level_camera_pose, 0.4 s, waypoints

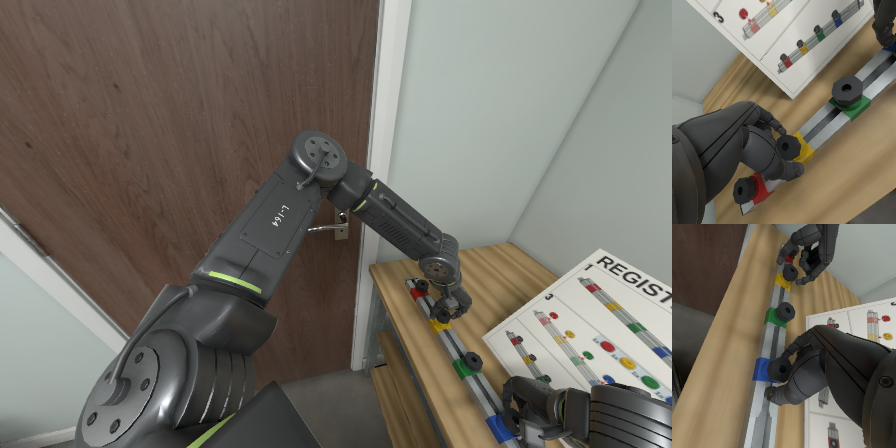R 302 493 121, -4 98 -20, 21 20 96, 30, tips 12 10 104, 13 68 106, 6 37 62, -8 34 56, -18 33 50. L 260 492 319, -20 98 -2, -97 -20 -12, 30, tips 13 -10 104, 13 -68 106, 5 -36 62, -9 -33 55, -18 -33 50. Base. Camera 548, 0 57 82, 100 0 0
R576623280496598480521520596030t500500500i500500500m500500500r500500500l500500500 L565623330480598498403480488030t500500500i500500500m500500500r500500500l500500500 B500500500

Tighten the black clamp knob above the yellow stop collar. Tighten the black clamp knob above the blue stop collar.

R576623281513598485435519573030t499500501 L565623330491598483454481414030i499500500
